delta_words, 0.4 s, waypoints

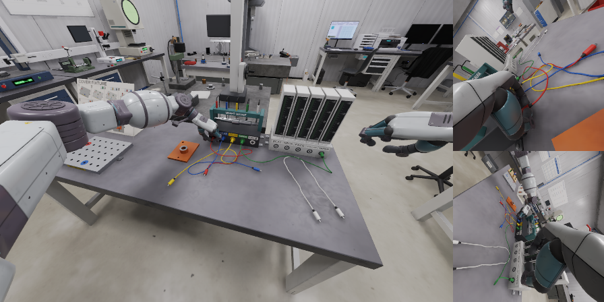R 431 271 337, 12 85 51, -85 -18 50, 9, tips 24 37 133, 26 79 135, 8 54 93. L -75 510 682, 20 97 14, -95 15 29, 0, tips 25 -44 133, 27 -71 135, 9 -56 78. Base. Camera 534, 0 65 76, 100 0 0

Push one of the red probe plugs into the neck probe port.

R right 0 open 1t500500501i500500501m500500500 L right 1 away 4 tipaway 1 cw 1 open 1t502490495i502511494m500500500 B500500500
